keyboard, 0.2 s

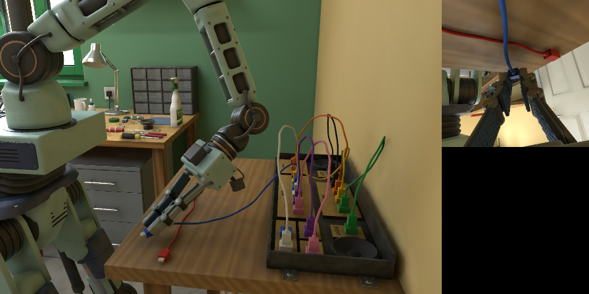R -129 342 631, -67 63 -39, 54 6 -84, 15. Base. Camera 384, 0 29 96, 100 1 0

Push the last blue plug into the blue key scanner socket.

> d7 r25 i11 q2 l4 x15
